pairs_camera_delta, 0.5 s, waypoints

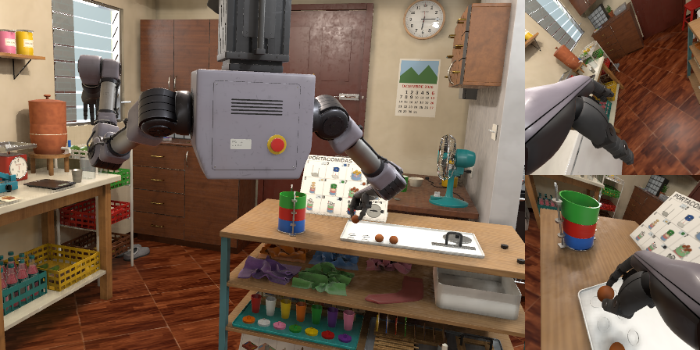R 377 163 1880, -25 97 2, -46 -14 87, 11, tips 15 28 124, 22 66 126, 5 44 68, -11 40 60, -27 38 55. L -580 -181 1683, -4 98 18, 22 18 -96, 96, tips 15 12 123, 26 -105 124, 5 -106 125, -16 -106 122, -40 -102 103. Base. Camera 1357, 4 -98 -18

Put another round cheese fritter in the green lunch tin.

R: position x=-100 y=-71 z=+14 rotation rx=+0.1 ry=-3.3 rz=-0.3 grip=-11 thumb thumb_x=+0 thumb_y=+5 thumb_z=-1 index index_x=+0 index_y=-6 index_z=-1 middle middle_x=+0 middle_y=+1 middle_z=-2 ring ring_x=+0 ring_y=+1 ring_z=-1 little little_x=+0 little_y=+1 little_z=-1 | L: position x=+0 y=+0 z=+0 | base forward=+0 left=+0 turn_left=+0.0
